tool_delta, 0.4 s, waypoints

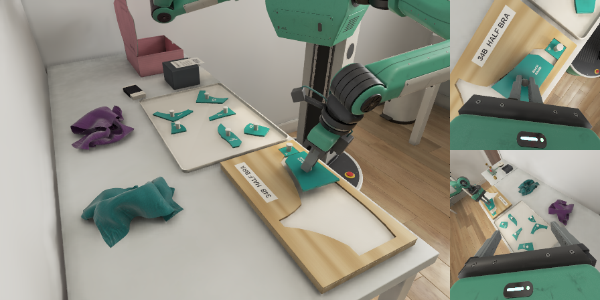R -132 119 1084, -4 64 -77, -99 7 10, 110. L 174 443 591, -26 94 21, 64 0 77, 15. Base. Camera 501, -2 56 83, 100 3 0

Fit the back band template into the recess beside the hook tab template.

R500500500 L498500508500500500498 B500500500
